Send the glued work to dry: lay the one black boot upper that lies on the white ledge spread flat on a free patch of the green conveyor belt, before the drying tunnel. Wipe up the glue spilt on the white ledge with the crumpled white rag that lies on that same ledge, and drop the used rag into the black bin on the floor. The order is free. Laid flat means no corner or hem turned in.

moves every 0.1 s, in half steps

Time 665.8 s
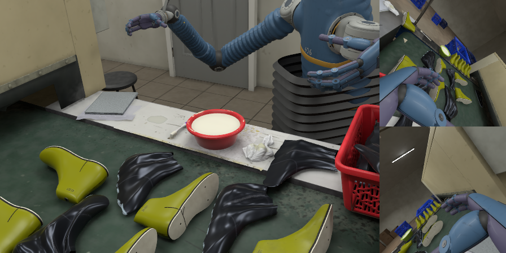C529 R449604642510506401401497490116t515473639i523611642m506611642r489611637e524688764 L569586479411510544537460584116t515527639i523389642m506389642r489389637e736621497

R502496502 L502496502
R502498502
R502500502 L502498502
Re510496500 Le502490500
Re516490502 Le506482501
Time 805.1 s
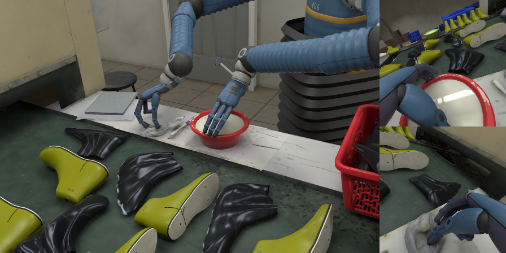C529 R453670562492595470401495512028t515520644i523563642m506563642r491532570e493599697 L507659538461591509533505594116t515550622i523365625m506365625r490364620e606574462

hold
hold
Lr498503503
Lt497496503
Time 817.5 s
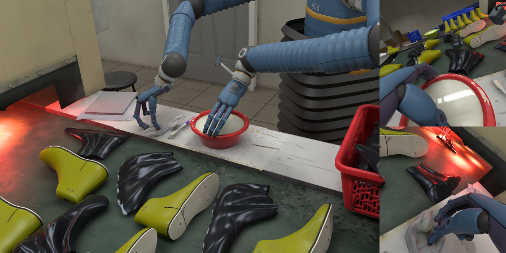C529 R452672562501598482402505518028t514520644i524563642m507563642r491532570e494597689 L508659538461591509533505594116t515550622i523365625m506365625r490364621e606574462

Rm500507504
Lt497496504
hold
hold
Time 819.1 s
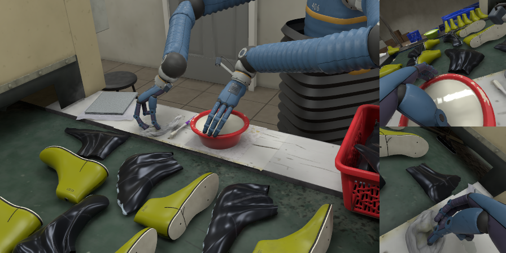C529 R452672562501598482402504518028t514520644i524563642m506563642r491532570e494597689 L507659538461591509533505594116t515550622i523365625m506365625r489365620e605574462

hold
Rt501500500
hold
hold
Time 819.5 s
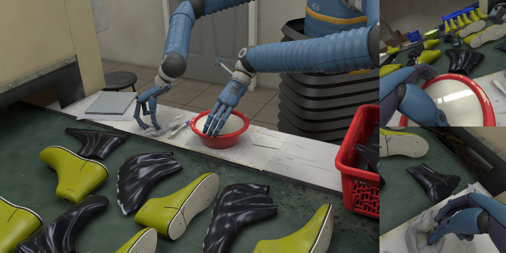C529 R452672562501598482402504518028t515520644i524563642m506563642r491532570e494597689 L507659538461591509533505594116t515550622i523365625m506365625r489365620e606574462

R504506525 Lr498503503
R506506550
R506508568
R507508572t499500500 L502508502
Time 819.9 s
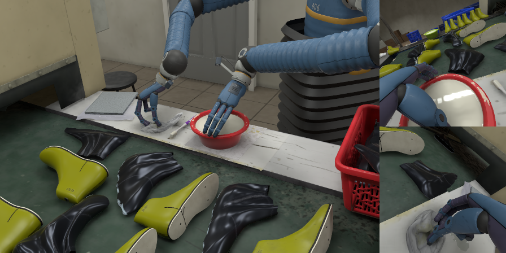C529 R453671570501598482402504518029t515520644i524563642m507564642r491532570e493596697 L508659538461591509533505594116t515550622i523365625m506365625r489364620e606574462

R509508574
R509508574 Lr498503502
R509508574 L502508500
R507508572
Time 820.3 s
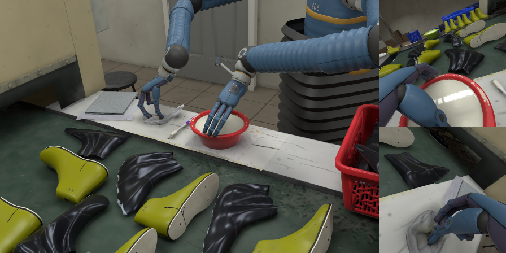C529 R454671585501598482402504518029t515520644i524563642m507564642r491532570e492595712 L507659538461591509533505594116t515550622i523365625m506365625r489364620e606574462

R500508563m500506503
R493508545
R476508508i499500500m500505503
R464508470
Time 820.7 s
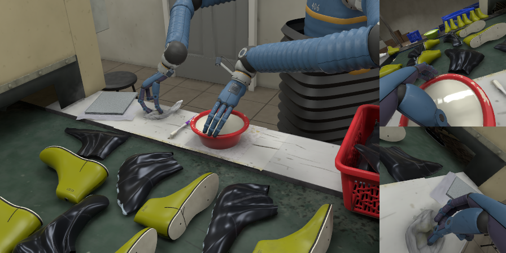C529 R452672593501598482402505518028t514520644i524563642m506563642r491532570e493595719 L508659538461591509533505594116t515550622i523365625m506365625r489364620e606574462

R455506448 Lr499503502
R459506453t501500500
R485506494i501501500
R512506538m500508504 Lt497496504
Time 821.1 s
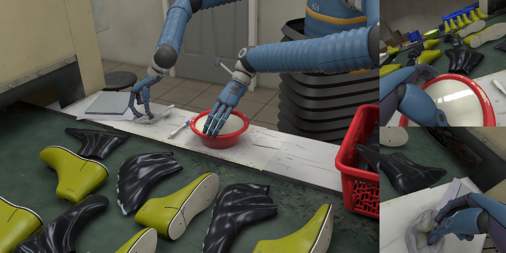C529 R444672586502598482402505518028t515520644i523563642m506563642r491532570e492594711 L507659538461591509533505594116t515550622i523365625m506365625r490364620e606574462

R526508565e505514557
R527508563 L501508504r498502502
R511508532i500499500 L500508502
R490508496m500505503 Lt497496503
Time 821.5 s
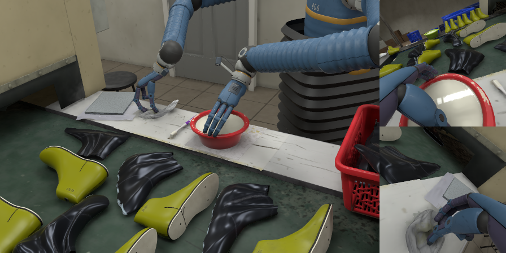C529 R448671596501598482402504518029t515520644i524564642m506564642r491532570e493595721 L508659538461591509533505594116t515549623i523365625m506365625r490364620e606574462

R473508467t499500500m500505503
R465508454 L502508498t497497502
R477508466 Lr498503502
R497506491 Lr498503502
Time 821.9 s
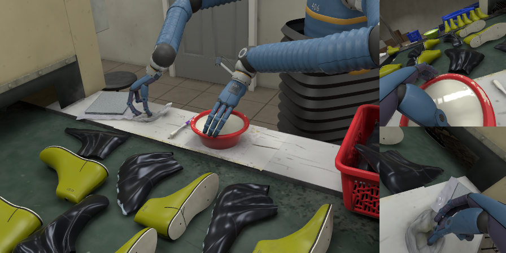C529 R442672589501598482402505518028t514520644i524563642m506562642r491532570e492595713 L508659538461591510533504594116t515550622i523365625m506365625r490364620e606574462

R519506523
R534508544m500507504 L501508504
R538508544
R530508527m500505503
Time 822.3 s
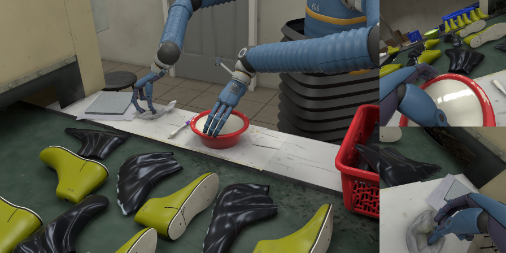C529 R447671595501598482402504518029t514520644i524563642m507565643r491532570e493595721 L508659538461591509533505594116t515550622i523365625m506365625r490364620e606574462

R508510489m500504503 L502508500t497496503
R487510455i499500500m499502502
R480508436t501500500
R483508441
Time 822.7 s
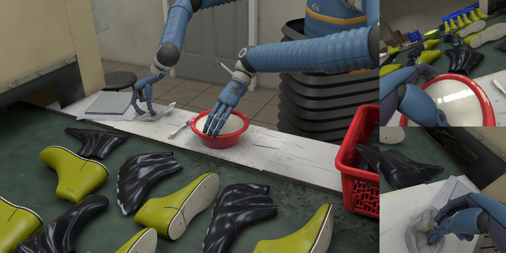C529 R445672588501598482402505518028t514520644i523563642m506563642r491532570e492595714 L507659538461591509533505594116t515550622i523365625m506365625r490364620e606574462

R507508483m501505503
R534506530i501500500 Lr497503502
R548508554
R545508552 L502508502
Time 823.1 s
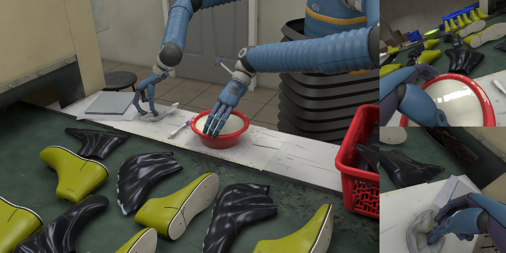C529 R449671591501598482402504518029t515520644i524563642m507564642r491532570e492595717 L508659538461591509533505594116t515550622i523365625m506365625r489364620e606574462

R523508520 L500508502
R497508483t499500500
R479508456 L502508500
R472508447
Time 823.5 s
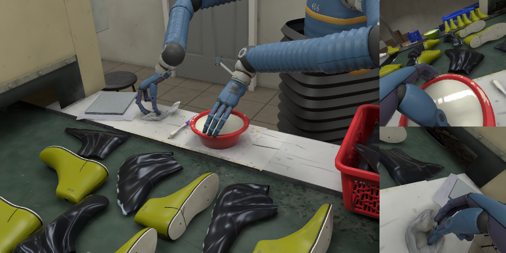C529 R450672589501598482402505518028t515520644i524563642m506562642r491532570e492595715 L507659538461591509533505594116t515550622i523365625m506365625r489364620e606574462

R479506464 Lr498503501
hold
Lr499503502
Ri499500500m500507504 L502508502
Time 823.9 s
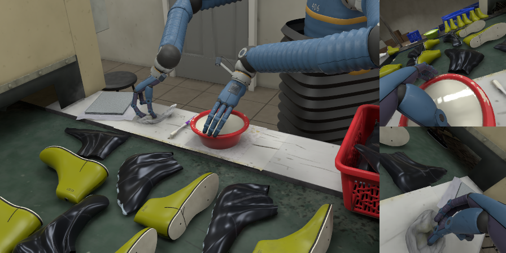C529 R447672585501598482402505519028t514519644i524563642m506561642r491532570e492595711 L507659538461591509533505594116t515550622i523365625m506365625r489364620e606574462

R502506500
R504506503m500508504
R503506507t501501500
R507506519
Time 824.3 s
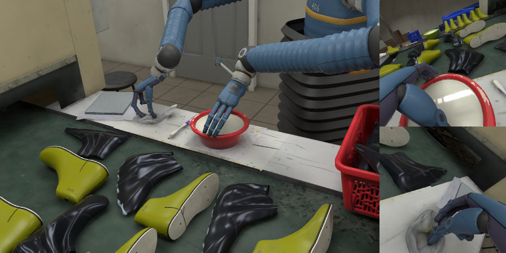C529 R447672585501598482402505518028t514520644i523563642m506562642r491532570e492595711 L507659538461591509533505594116t515550622i523365625m506365625r490364620e606574462

R517508543
R524508556m500507503
R519508548i501500500
R503508523 L502508500
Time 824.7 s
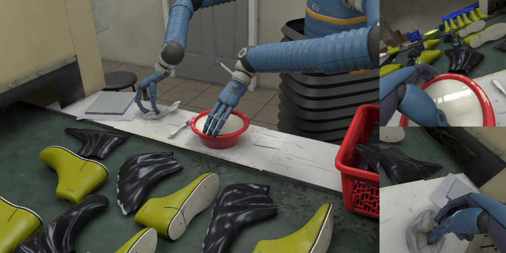C529 R450671594501598482402504518028t515521644i523563642m507564642r491532570e493595720 L508659538461591509533505594116t515550622i523365625m506365625r490364620e606574462

R480508487m500505503
R462508462t499499500i500499500
R457506453
R472506473
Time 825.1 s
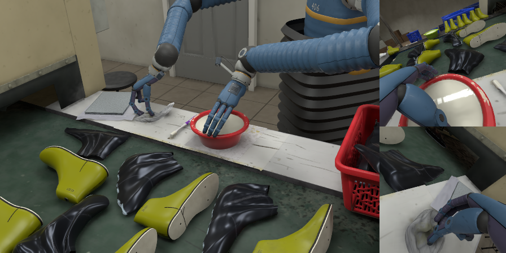C529 R443672588502598482402505518028t515520644i524562642m506562642r491532570e492595713 L507659538461591509533505594116t515550622i523365625m506365625r490364620e606574462

R502506514 Lr498503503
R525506548m500508504
R534508566i499501500
R529508549 L502508502
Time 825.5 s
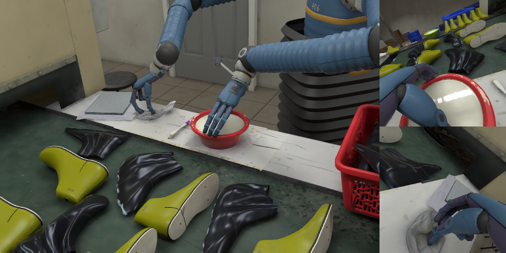C529 R446671595501598482402504518029t514520644i524563642m507565642r491532570e493594720 L508659538461591509533505594116t515550622i523365625m506365625r490364621e606574462

R507508507 Lr498503502
R487508468t501500500m500504503
R475508443m500505503
R478508448m500505503 L502508500
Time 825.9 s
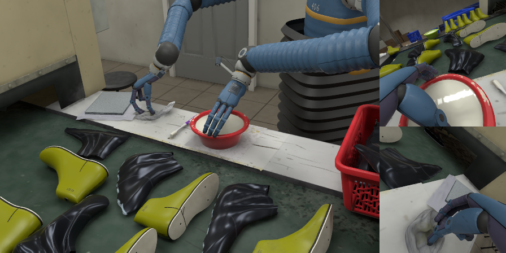C529 R444671591501598482402505518029t515520644i523563642m506563642r491532570e492595716 L507659538461591509533505594116t515550622i523365625m506365625r490364621e606574462

R497508477
R521506509i501499500
R539508536m501505503
R544508543i501499499 L502508502r498503501
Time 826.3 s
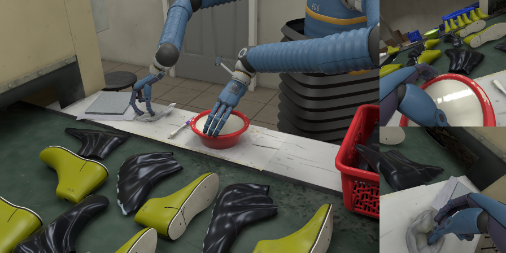C529 R445671589501598482402504518029t515520644i524563642m506565642r491532570e492595716 L508659538461591509533505594116t515550622i523365625m506365625r490364621e606574462

R536508528
R518508501 Lt498496503
R497508469t499500500i499500500m499502503
R484508449
